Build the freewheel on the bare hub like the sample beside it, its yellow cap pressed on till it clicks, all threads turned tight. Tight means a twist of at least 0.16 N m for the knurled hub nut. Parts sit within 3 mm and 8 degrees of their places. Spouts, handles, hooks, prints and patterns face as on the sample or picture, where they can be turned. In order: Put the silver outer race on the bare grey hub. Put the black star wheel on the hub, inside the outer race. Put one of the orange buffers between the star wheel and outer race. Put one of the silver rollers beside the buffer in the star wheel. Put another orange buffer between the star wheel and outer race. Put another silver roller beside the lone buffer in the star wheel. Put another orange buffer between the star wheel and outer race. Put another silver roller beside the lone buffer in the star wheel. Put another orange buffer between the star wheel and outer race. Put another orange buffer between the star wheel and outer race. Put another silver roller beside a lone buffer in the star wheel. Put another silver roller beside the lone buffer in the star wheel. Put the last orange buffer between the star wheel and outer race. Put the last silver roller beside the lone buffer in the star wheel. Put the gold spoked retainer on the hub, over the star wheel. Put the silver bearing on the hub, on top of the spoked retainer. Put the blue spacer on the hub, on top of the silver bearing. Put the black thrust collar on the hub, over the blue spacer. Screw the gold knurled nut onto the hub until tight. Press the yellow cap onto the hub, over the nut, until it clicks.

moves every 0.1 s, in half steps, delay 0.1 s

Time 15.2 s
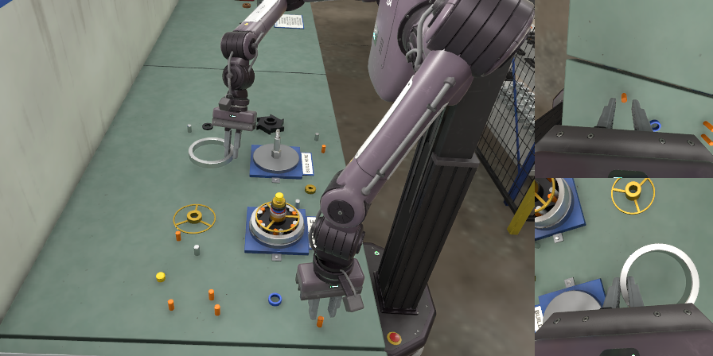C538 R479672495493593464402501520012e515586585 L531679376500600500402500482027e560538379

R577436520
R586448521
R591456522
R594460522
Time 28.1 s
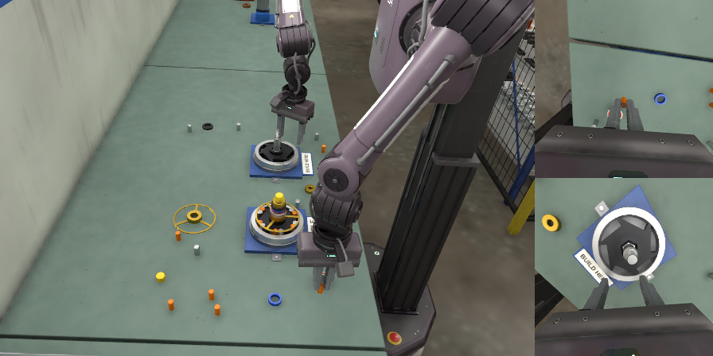C538 R519674519500600500414500551053e512567582 L531673388500600500400500496009e562534381

Le543534476
Le538534480
L502496506e535534483
Le535534483
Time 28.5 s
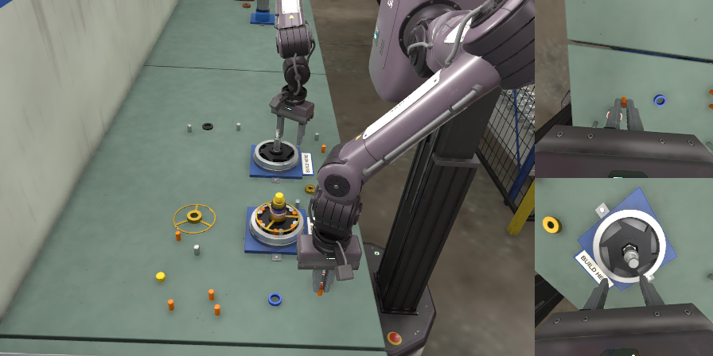C538 R519674518500600500414500551053e512567582 L531673387500600500400500496009e572541376

Le527534486
Le524534489
Le525530490
Le519530492
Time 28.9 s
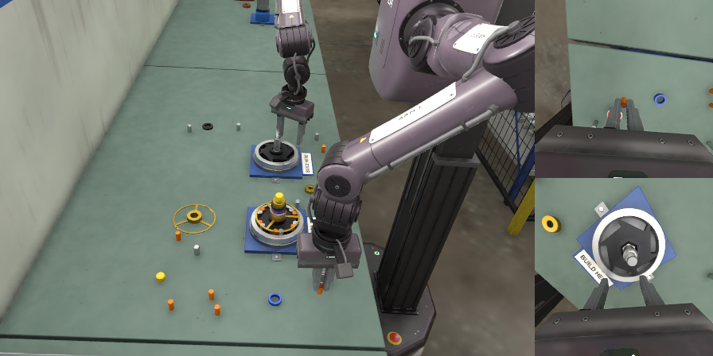C538 R519674518500600500414500551053e512567582 L531673387500600500400500496009e579547373

R502498503 Le519530492
Le518530494
Le516528495
Le515526496
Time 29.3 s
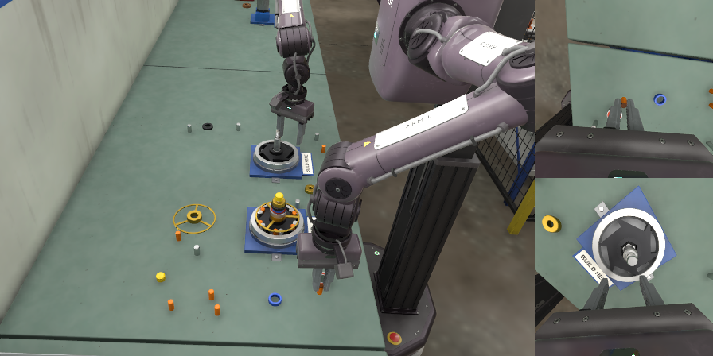C538 R519673518500600500414500551053e512567582 L531673387500600500400500496009e584553372

Le510524497
Le510524497
Le510524497
Le513524497
